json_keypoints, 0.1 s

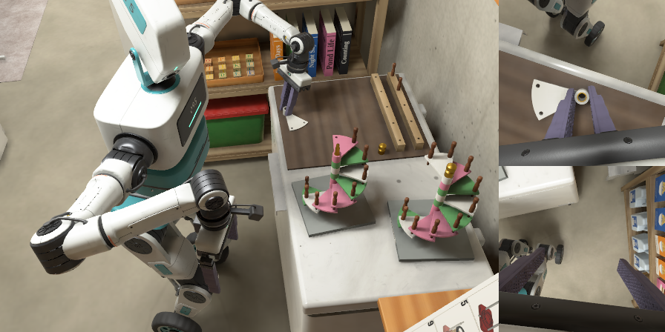R 338 -380 254, 0 0 -100, 0 -100 0, 128. L 317 367 29, -17 -17 -97, -72 69 1, 23. Base. Camera 603 -910 1248, -21 62 -76, 96 26 -6
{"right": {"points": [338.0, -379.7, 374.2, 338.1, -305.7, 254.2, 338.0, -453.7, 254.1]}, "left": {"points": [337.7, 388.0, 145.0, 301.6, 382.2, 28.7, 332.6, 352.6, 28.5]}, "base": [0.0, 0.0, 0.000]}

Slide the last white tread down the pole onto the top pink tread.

{"right": {"points": [338.1, -379.7, 374.2, 338.1, -305.6, 254.2, 338.0, -453.6, 254.2]}, "left": {"points": [337.9, 387.9, 149.5, 304.9, 379.1, 33.2, 329.4, 355.7, 33.0]}}
